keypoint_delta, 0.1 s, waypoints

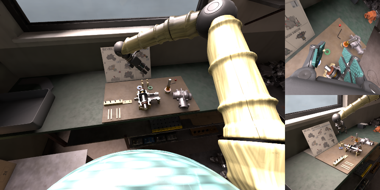R 11 518 709, 60 77 20, 53 -20 -82, 53. Base. Head -2 49. Camera 735, 0 75 66, 100 0 0

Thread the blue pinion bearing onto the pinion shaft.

R445593509573444494522467471 B500500500 E504500
